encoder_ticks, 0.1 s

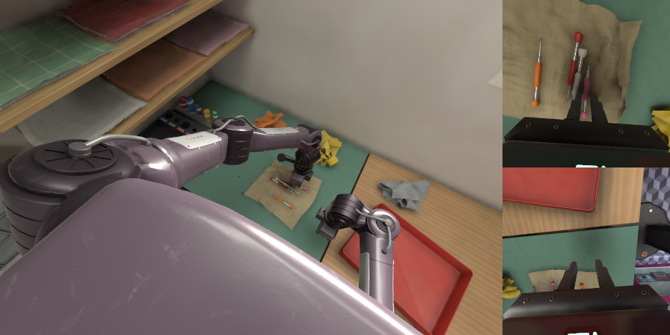R joints 3 0 -17 92 -76 -90 3, 398 -62 112, 9 0 -100, -100 0 -9, 34. L joints 54 7 -80 35 -61 -23 25, 535 102 27, 0 0 -100, 99 11 0, 17. Torso joints 914. Base. Head 35 59. Camera 111 39 809, 41 29 -86, 57 -82 0
2084,2051,1854,3097,1186,1020,2078,34,2662,2126,1138,2441,1348,1784,2330,17,914,0,0,2048,2444,2724

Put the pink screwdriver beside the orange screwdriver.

2084,2051,1854,3097,1186,1020,2078,34,2658,2106,1133,2404,1365,1793,2311,17,914,0,0,2048,2444,2724
